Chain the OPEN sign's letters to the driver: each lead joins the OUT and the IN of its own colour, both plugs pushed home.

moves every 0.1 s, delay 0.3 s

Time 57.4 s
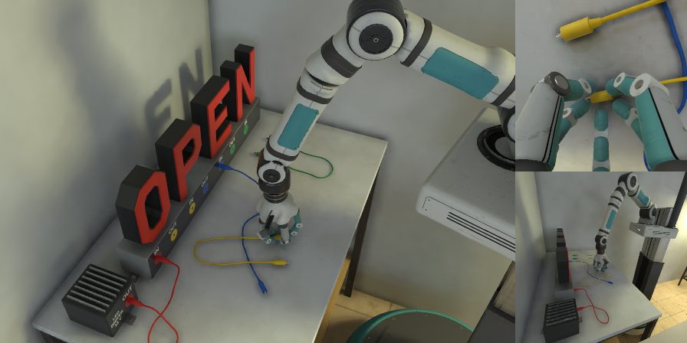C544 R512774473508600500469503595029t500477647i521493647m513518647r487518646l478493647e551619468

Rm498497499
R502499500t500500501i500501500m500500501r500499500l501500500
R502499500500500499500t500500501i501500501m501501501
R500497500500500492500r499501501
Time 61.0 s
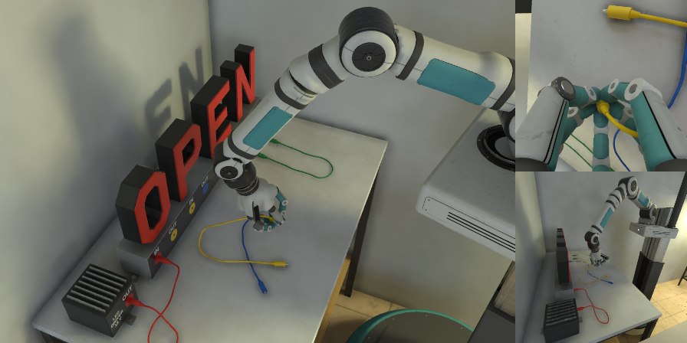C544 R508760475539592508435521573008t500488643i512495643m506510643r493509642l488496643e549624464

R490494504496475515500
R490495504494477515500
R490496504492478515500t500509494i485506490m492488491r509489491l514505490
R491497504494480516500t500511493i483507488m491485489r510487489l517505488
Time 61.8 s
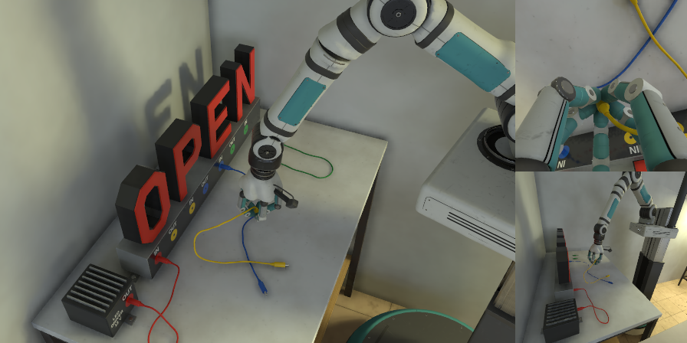C544 R496755477487599504401486508008t500488643i512495643m506510642r493509642l489496642e559606467

R496500502508489509500
R497500503508491508500
R497501502510490508500
R495501501514488508500
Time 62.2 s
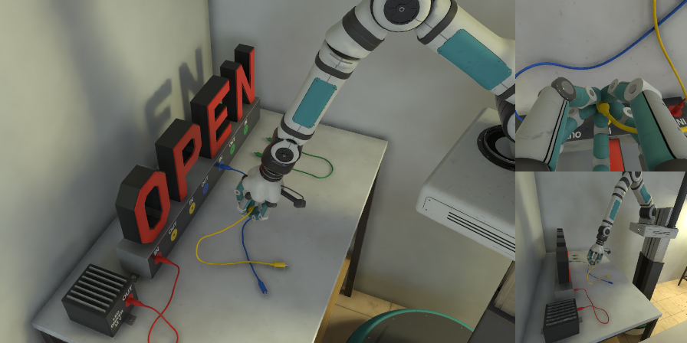C544 R492755478464593506408466480007t500488643i511495643m506510643r493509642l489496642e560605468

R493501501518486508500
R492502502523484507500
R492503502526484506500
R491504502527484506500
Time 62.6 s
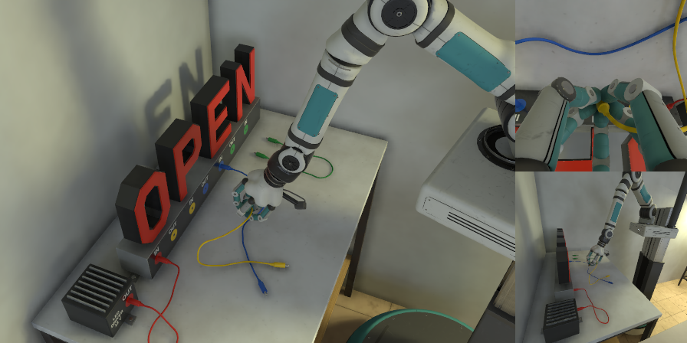C544 R489755479452586513418460460007t500488643i511495643m506510643r493509642l489496642e558607466

R490504503526483506500
R490505503525483507500
R490506503524484508500
R491508503523485508500i480508485m488483485r512484486l519507486
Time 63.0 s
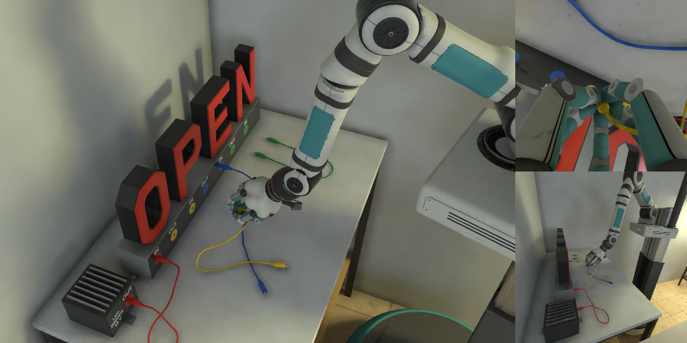C544 R484757480438573530435474429007t500488643i511495643m506510643r493509642l489496642e553614460

R491508503523486507500
R492508503522489507500
R494508502520491507500
R496508502517493505500t500510494i483506489m491486489r510487490l516505489
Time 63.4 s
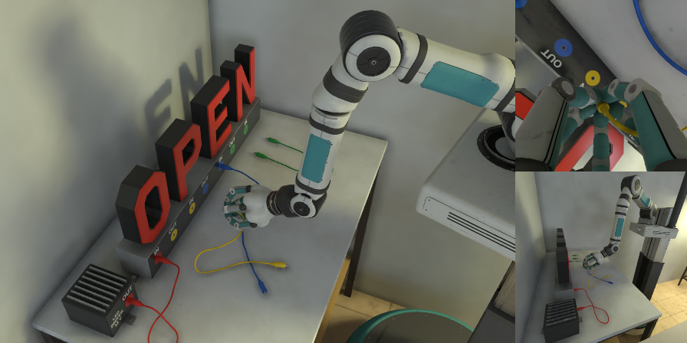C544 R479759482423553536457499410007t500488643i511495643m506510642r493509642l489496642e547626459

R498507502513495504500t500512492i481507487m489484487r511485487l518506487
R499503501507497503500t500508495i487505492m493489492r508490492l512504492
Rt500508496r508490493
hold
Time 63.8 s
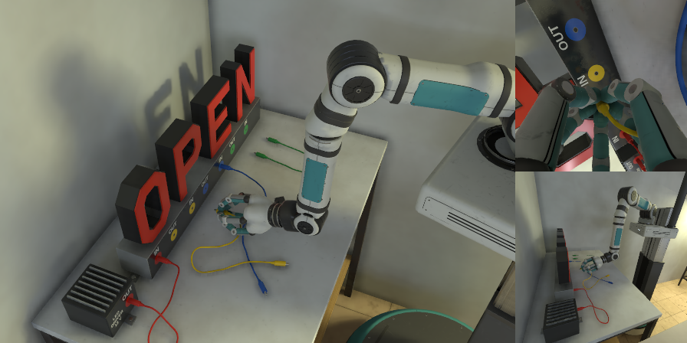C544 R475763483414534538469524408007t500488643i511495643m506510642r493509642l489496642e543640459

hold
hold
hold
hold
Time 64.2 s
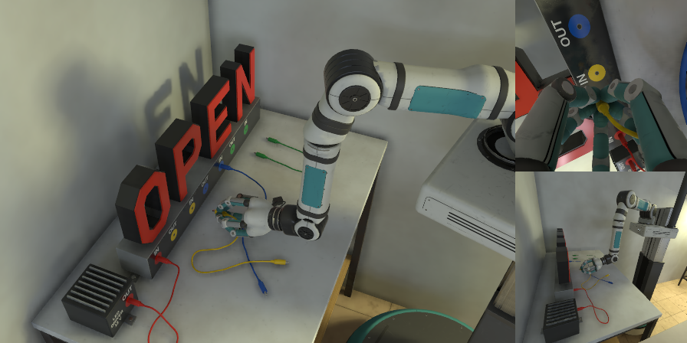C544 R475764483412530537471529409008t500488644i512495643m506510643r493509643l489496643e543644460

R502498501
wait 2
R499500501
R490505504501500501500
R482509507
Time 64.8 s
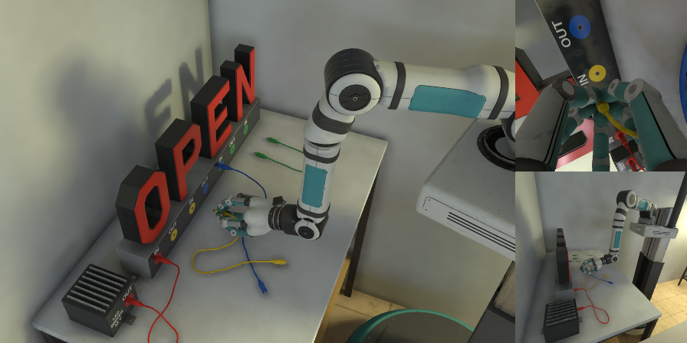C544 R475764483412530537471529409008t500488644i512495643m506510643r493509643l489496643e543644460

R480509508501500501500
R482507508t500511494i483507489m491486490r510487490l516505490
R486503506t500513492i481507487m489484487r511485487l518506488
R489499505
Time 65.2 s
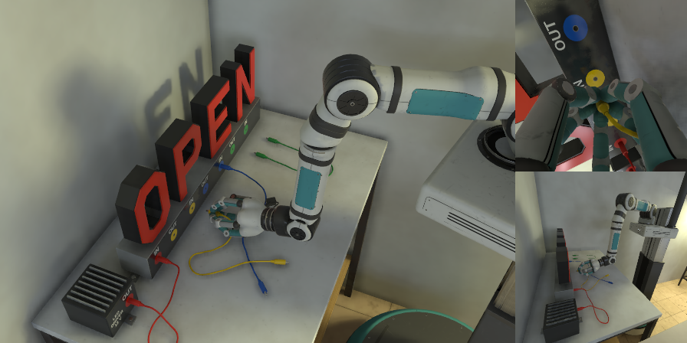C544 R469767486412528538471530409008t500488644i512495643m506510643r493509643l489496643e542648461

R492499504m489483487l518506487
R495499504t500509495i486506491m492488492r508489492l513505492
R496498503
R496498502
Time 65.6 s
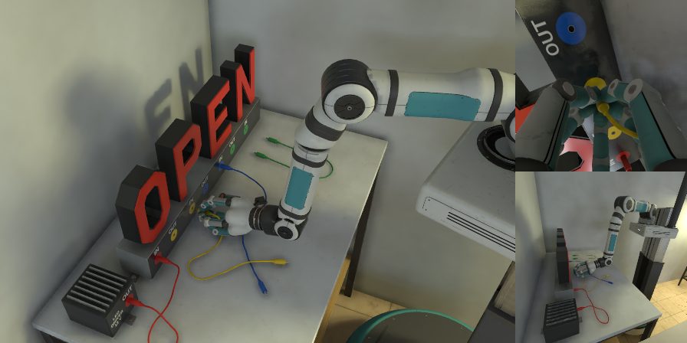C544 R462768488412528538471530409008t500488644i511495643m506510643r493509643l489496643e542652463

R497499502i485506491m492487491r509488491l514505491
R496499502
R495499502t500511493i483507489m490485489r510486489l516505489
R493498503t500513492i480507486m489483487r512484487l519506487
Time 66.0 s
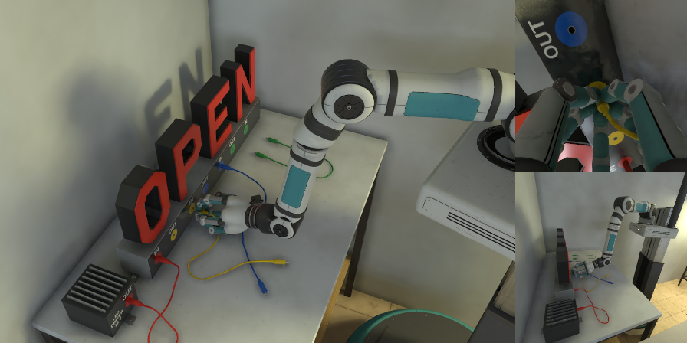C544 R460768489412528538471530409008t500488644i512495643m506510643r493509643l489496643e542652464

R491498504t500515490i478508484m487481484r513482485l521507485
R489498505
hold
hold
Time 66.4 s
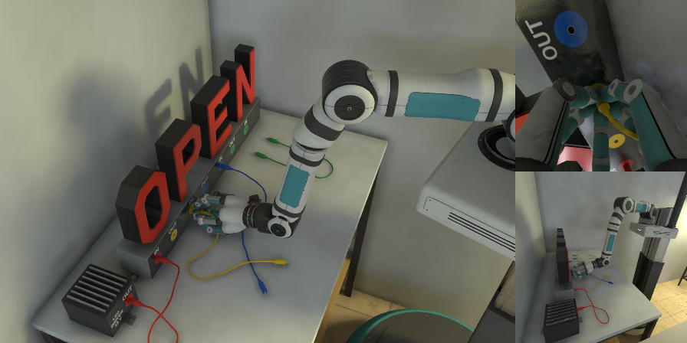C544 R458768490412528538471530409007t500488644i512495644m506510643r494509643l489496643e542653464

R496498502
R500498500
R501499500500500500500
R501499500
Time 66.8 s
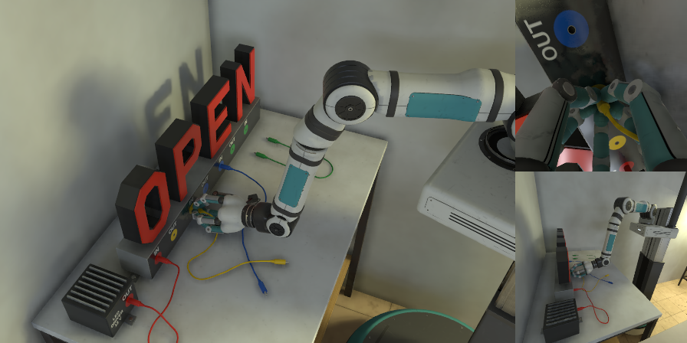C544 R458768490412528538471530409007t500488643i512495644m506510643r494509643l490496643e542653464

R501498500t500508495i486506490m492487490r508489491l513505491
Rt500496500i500501498m501500498r499501499l498500499
Rt500487503i511497503m508509503r492511503l488497503
Rt500486503i513497503m509511503r491512504l486496504
R502499500i513497504m509511504r492511504l487496505
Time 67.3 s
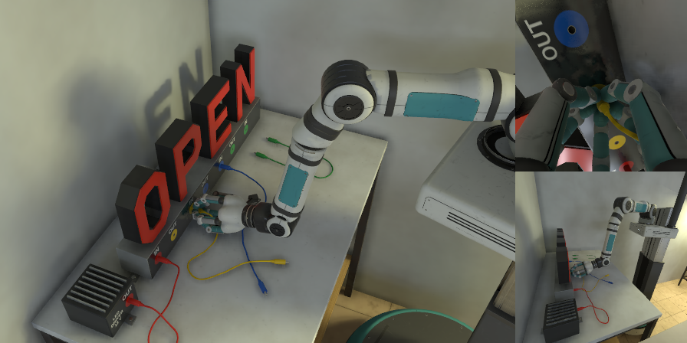C544 R458768490412528538471531409008t500488644i512495644m506510643r493509643l489496643e542653464

Rt500497501i506499502m504505502r497505502l494498502
Ri501500500r499501500
Rl497499501
R504498499l497499501
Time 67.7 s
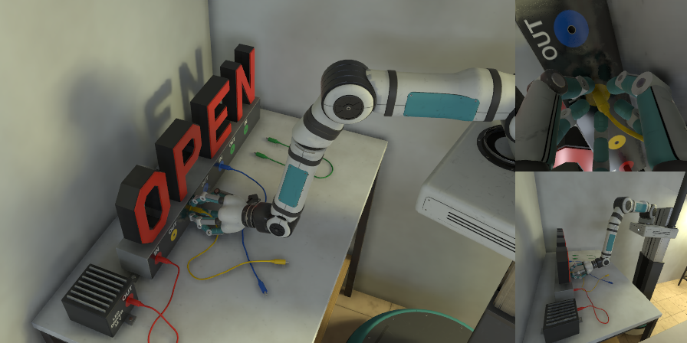C544 R458768490412528538471530409036t500474647i525492647m515521647r485521647l478493646e542653464

R507498497
R513497495l499500500
R517495494l501500500
R519488493
R518480493499500500500
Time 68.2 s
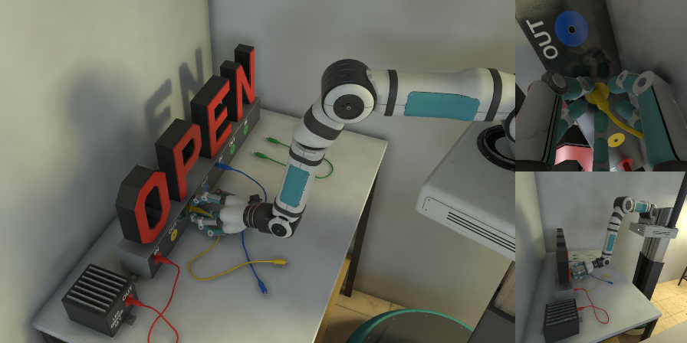C544 R460768489412528538471530409036t500474647i524492647m515521647r485521646l475492647e542652464

R514480494492502500500m500499500
R509484496485505499500
R508486496479507499500
R510488494476509499500
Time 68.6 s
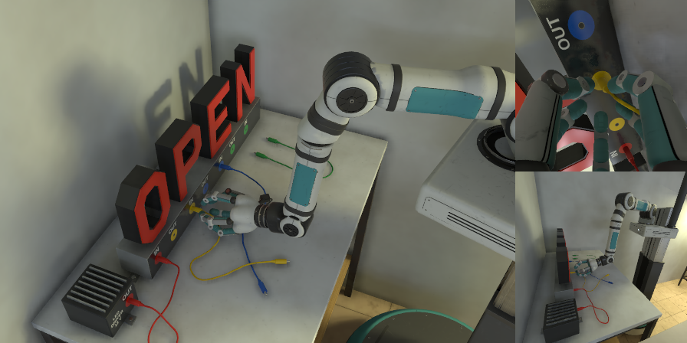C544 R467763486412529538471530409036t500474647i524492647m516521647r485521646l476492647e543645462

R513489493475511498500
R514490492474513497500
R514492492473514497500
R515493492473515497500
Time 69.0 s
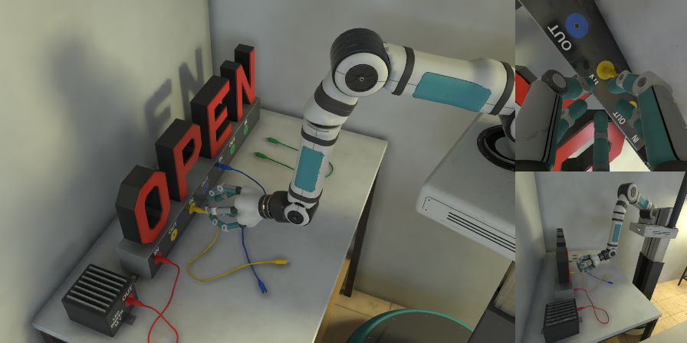C544 R471758484416541536462503408036t500474647i524492647m515521647r485521646l476492647e545633461

R515494492474516497500
R515494492475517497500
R515495492475518496500
R516496491475519496500
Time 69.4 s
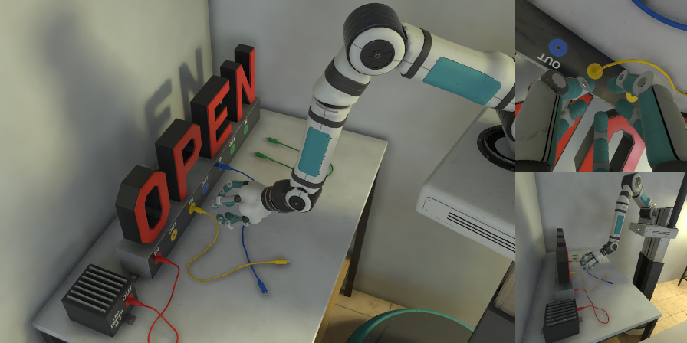C544 R477755480426559532443470424036t500474647i524492647m515520647r485521646l476492647e550620459

R515496492476519496500
R515497492476519496500
R515498493477520495500
R514498493477520495500t500502500i498500500m498498500r501499500l502501500
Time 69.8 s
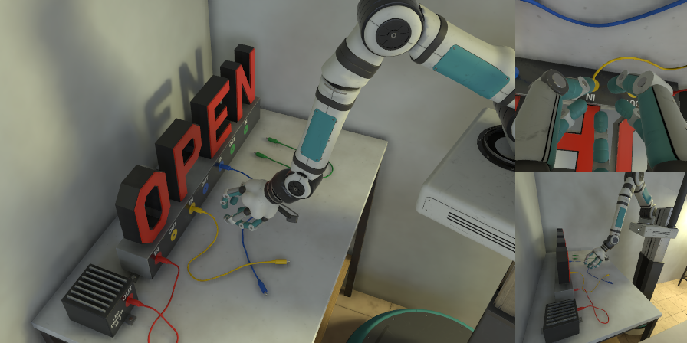C544 R484754476438574526424450459036t500474647i524492647m515520647r485521646l476492647e555611459

R515498492478521494500t500503499i497501499m497497499r502498499l503501499
R516499492480522492500t500509496i488504495m492490494r507490495l512504494
R516499491482523490500t500501500i498500500m499499500r501498500l502501500
R515499491484523490500t500504498i494502497m496494497r504495497l507502497
